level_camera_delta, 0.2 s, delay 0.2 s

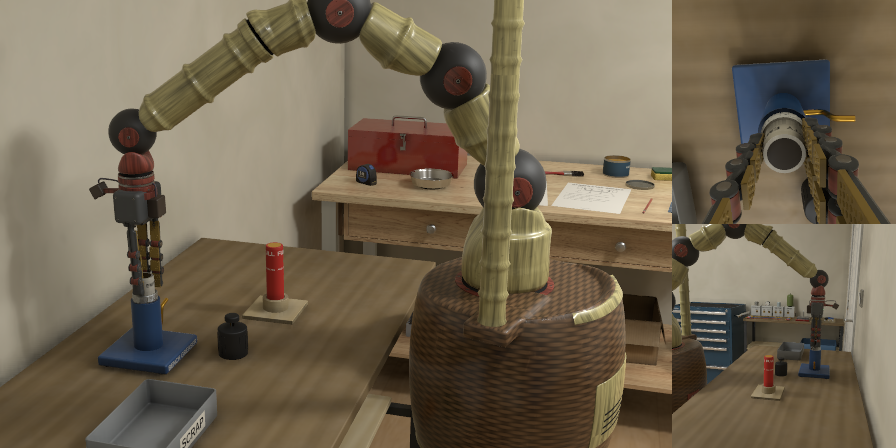R -352 623 1556, 1 100 1, 28 -1 96, 34. Camera 1628, 0 31 95, 100 0 0

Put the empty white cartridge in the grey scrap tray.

R499436500500500500496
